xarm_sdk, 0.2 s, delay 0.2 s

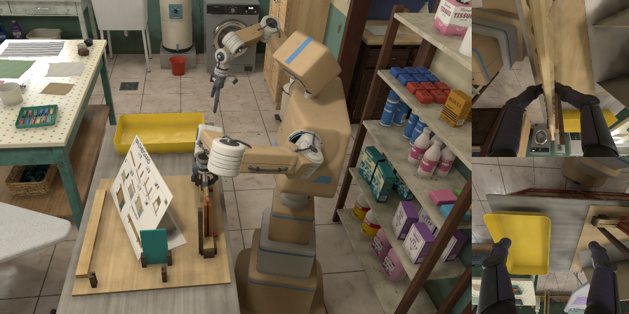R 423 -299 298, 19 6 -98, -26 97 1, 126, tips 0 -74 146, 0 74 147. L 368 170 204, 6 -31 -95, 97 25 -2, 5, tips 0 11 145, 0 -10 146. Base. Camera 145 1245 1173, 8 -79 -61, -99 -14 4
right.set_servo_cartesian([422.6, -298.7, 297.6, 179.7, 11.5, -165.0])
right.set_gripper_position(850)
right.move_thumb(0.0, -74.4, 146.1)
right.move_index(0.0, 73.7, 146.7)
left.set_servo_cartesian([368.1, 169.9, 203.7, -178.6, 18.5, 104.6])
left.set_gripper_position(30)
left.move_thumb(0.0, 11.1, 144.5)
left.move_index(0.0, -10.1, 145.6)
base.move(0.0, 0.0, 0.0)

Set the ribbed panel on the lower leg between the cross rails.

right.set_servo_cartesian([422.4, -298.7, 297.7, 179.7, 11.5, -165.0])
right.move_index(0.0, 73.6, 146.8)
left.set_servo_cartesian([367.5, 169.8, 186.4, -178.7, 18.6, 104.6])
left.set_gripper_position(0)
left.move_thumb(0.0, -17.2, 126.9)
left.move_index(0.0, 30.9, 115.8)
